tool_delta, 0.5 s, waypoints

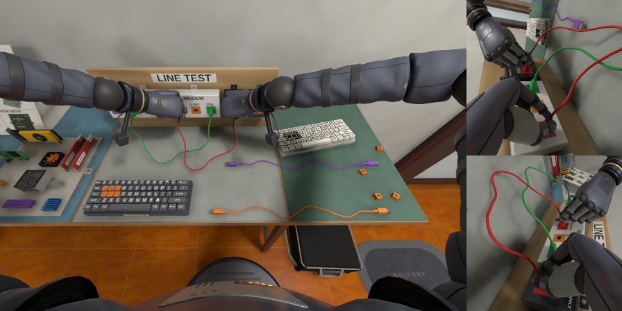R 0 415 468, -3 77 63, -100 0 -5, 0, tips 20 37 126, 17 54 126, 7 44 67, -10 42 59, -21 40 53. L -179 412 467, 3 77 64, -100 1 3, 0, tips 18 -37 124, 17 -55 126, 7 -44 67, -10 -42 58, -21 -40 54. Base. Head 0 54. Camera 535, 0 81 59, 100 0 0

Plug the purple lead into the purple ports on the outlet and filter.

R497500503503499504514t495489499i498513499m500499507r500499507l500498507 L502501503497500497514t496510500i498487499m500500507r500501507l500502507 B500500500
